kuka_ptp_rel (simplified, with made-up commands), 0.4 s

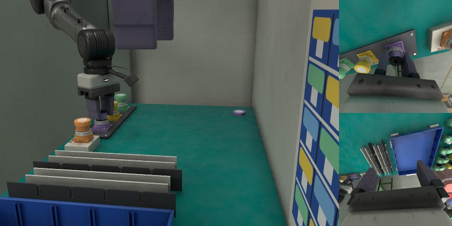R joints 28 46 -50 121 50 -98 57, 385 -228 280, 0 0 -100, 0 -100 0, 94. L joints -23 32 -37 110 9 -73 15, 157 212 54, 0 0 -100, -49 -87 0, 32. Torso joints 605. Base. Camera 467 -595 302, -15 95 -29, 99 16 -1

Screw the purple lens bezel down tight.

R: PTP_REL {A1 0.03, A2 -0.08, A3 -0.02, A4 -0.06, A5 -0.03, A6 0.01, A7 -0.01}
L: PTP_REL {A1 -7.98, A2 -13.28, A3 16.16, A4 0.25, A5 -5.11, A6 -1.83, A7 29.55}
L: GRIP(41.9)
